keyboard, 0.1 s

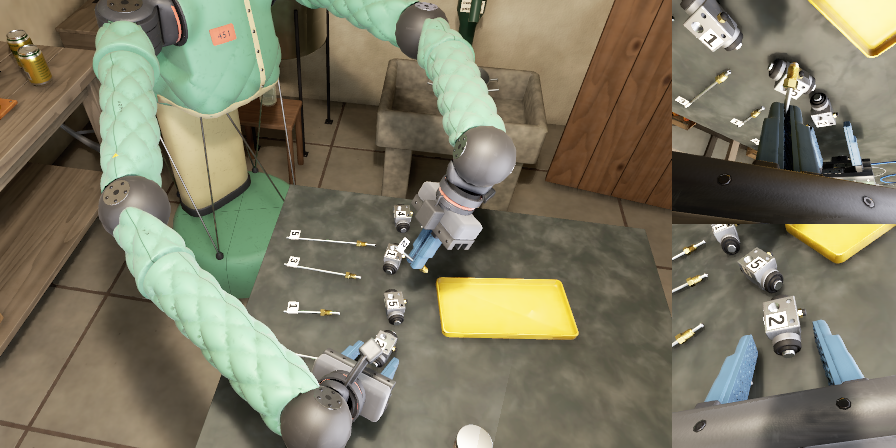R 62 748 414, 41 54 73, 87 0 -49, 52. L 136 672 554, -38 91 -18, 40 -1 -91, 3. Camera 786, 0 73 69, 100 0 0

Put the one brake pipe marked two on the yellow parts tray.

R> a4 r15 s6 e1 L> d15 f2 w5 i2 e7 l7 x3
